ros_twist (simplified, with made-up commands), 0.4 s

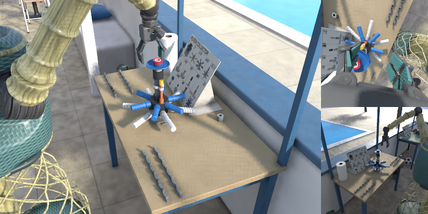R 629 -181 1196, 1 0 -100, -97 25 -1, 80. Base. Camera -62 -1192 1775, 48 67 -57, 80 -60 -2

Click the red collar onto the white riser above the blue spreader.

twist: {linear: {x: -0.039, y: -0.029, z: 0.012}, angular: {x: 0.00, y: 0.00, z: 0.00}}
gripper: {position: 0.080}
cmd_vel: {linear: {x: 0.000, y: 0.000}, angular: {z: 0.000}}
